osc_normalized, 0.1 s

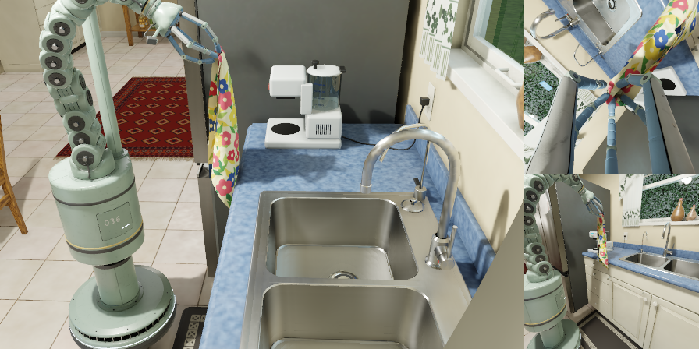R 442 279 1347, 57 57 -59, -68 73 5, 27, tips 0 -25 191, 24 -8 192, 15 20 192, -5 7 191, -9 -3 191. Camera 1551 -505 1707, -66 56 -49, 66 75 -2

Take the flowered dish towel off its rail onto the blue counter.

[0.004, 0.009, 0.001, 0.103, 0.099, -0.098, 0.87, 0.000, 0.000, 0.000, 0.000, 0.000, 0.000, 0.000, 0.000, 0.000, 0.000, 0.000, 0.000, 0.000, 0.000, 0.000]
